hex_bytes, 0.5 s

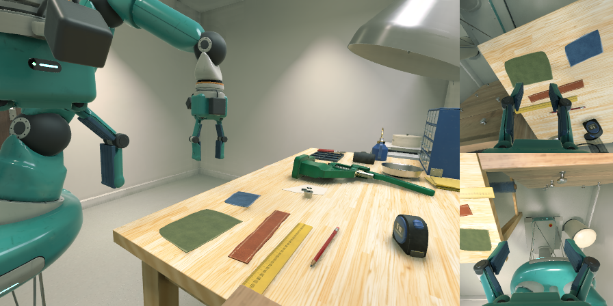R -153 83 185, 0 100 0, -58 0 -82, 96. L -48 104 527, -1 100 -4, 84 3 54, 48. Camera 1068, 1 19 98, 100 -3 0

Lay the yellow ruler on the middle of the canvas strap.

8008008008008008000005A9A5F9CE86D7A3C91802
